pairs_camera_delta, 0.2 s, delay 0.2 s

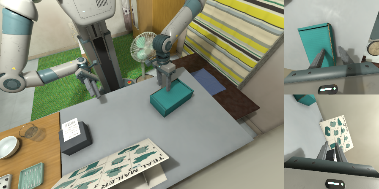R -254 3 692, 49 76 -43, -44 -22 -87, 30. L 131 -49 754, 15 70 70, -57 -52 64, 60. Base. Camera 661, -6 -60 -80

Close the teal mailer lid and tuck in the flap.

R: position x=-69 y=+10 z=-3 rotation rx=-10.5 ry=-12.5 rz=+9.0 | L: position x=+3 y=-11 z=-15 rotation rx=+1.0 ry=-0.7 rz=+0.4 grip=-17
